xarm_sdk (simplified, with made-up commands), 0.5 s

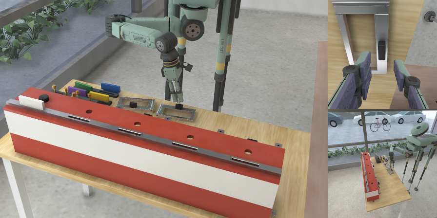R 552 35 840, -1 26 -97, -100 -5 0, 34. Base. Camera 1853 359 1679, -79 -24 -56, -30 95 2
arm.set_servo_cartesian([552.0, 34.6, 839.7, -179.9, 14.9, -87.0])
arm.set_gripper_position(242)
base.move(0.0, 0.0, 0.0)

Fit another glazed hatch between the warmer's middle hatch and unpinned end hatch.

arm.set_servo_cartesian([553.1, 36.0, 823.7, -180.0, 15.0, -87.1])
